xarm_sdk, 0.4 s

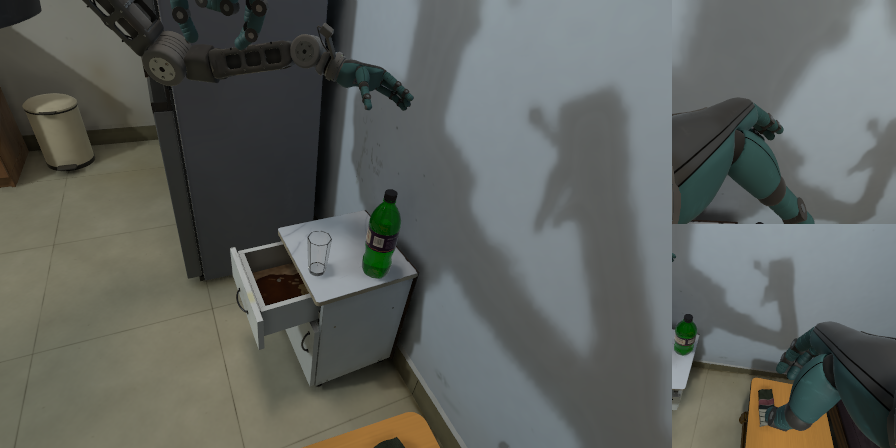R 496 -197 661, 0 0 -100, 100 -1 0, 43, tips 15 17 124, 24 75 126, 6 76 125, -10 41 66. L 756 185 470, 52 -74 -41, -82 -57 -1, 96, tips 15 12 123, 21 -106 124, 4 -106 125, -13 -107 122. Base. Camera 637 -669 766, 3 79 -61, 100 3 9
right.set_servo_cartesian([496.1, -197.2, 661.1, -180.0, 0.1, 89.5])
right.set_gripper_position(383)
right.move_thumb(15.0, 17.4, 124.4)
right.move_index(23.8, 75.2, 125.6)
right.move_middle(6.0, 76.1, 125.4)
right.move_ring(-9.8, 40.5, 66.3)
left.set_servo_cartesian([755.6, 184.8, 469.6, -178.9, -65.5, -56.1])
left.set_gripper_position(850)
left.move_thumb(15.1, 12.0, 123.1)
left.move_index(21.1, -105.7, 124.2)
left.move_middle(4.0, -106.2, 125.3)
left.move_ring(-12.5, -106.9, 121.5)
base.move(0.0, 0.0, 0.0)

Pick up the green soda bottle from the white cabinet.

right.set_servo_cartesian([496.2, -197.1, 616.3, -180.0, 0.1, 89.5])
right.set_gripper_position(381)
right.move_thumb(15.2, 17.5, 124.4)
right.move_middle(6.0, 76.0, 125.4)
right.move_ring(-9.8, 40.6, 66.3)
left.set_servo_cartesian([755.5, 184.8, 425.1, -179.0, -65.5, -56.1])
base.move(-0.1, 0.0, 0.0)
